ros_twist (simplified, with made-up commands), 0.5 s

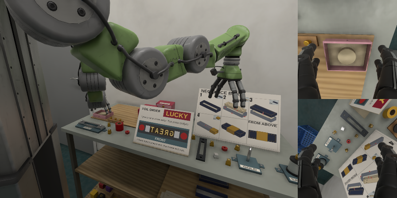R 635 36 279, 0 0 -100, 0 100 0, 126, tips 18 -74 147, 18 74 147, -18 74 147, -18 -74 147. L 76 626 64, 0 0 -100, -76 65 -1, 126, tips 18 74 147, 18 -74 147, -18 -74 147, -18 74 146. Base. Camera 142 -448 456, 27 92 -28, 96 -28 1

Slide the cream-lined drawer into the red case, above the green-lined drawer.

right_twist: {linear: {x: 0.000, y: 0.000, z: 0.000}, angular: {x: 0.00, y: 0.00, z: 0.00}}
right_gripper: {position: 0.126}
right_thumb: {thumb_x: 0.000, thumb_y: 0.000, thumb_z: 0.000}
right_index: {index_x: 0.000, index_y: 0.000, index_z: 0.000}
right_middle: {middle_x: 0.000, middle_y: 0.000, middle_z: 0.000}
right_ring: {ring_x: 0.000, ring_y: 0.000, ring_z: 0.000}
left_twist: {linear: {x: -0.001, y: -0.001, z: -0.024}, angular: {x: 0.00, y: 0.00, z: 0.00}}
left_gripper: {position: 0.126}
left_thumb: {thumb_x: 0.000, thumb_y: 0.000, thumb_z: 0.000}
left_index: {index_x: 0.000, index_y: 0.000, index_z: 0.000}
left_middle: {middle_x: 0.000, middle_y: 0.000, middle_z: 0.000}
left_ring: {ring_x: 0.000, ring_y: 0.000, ring_z: 0.000}
cmd_vel: {linear: {x: 0.000, y: 0.000}, angular: {z: 0.000}}
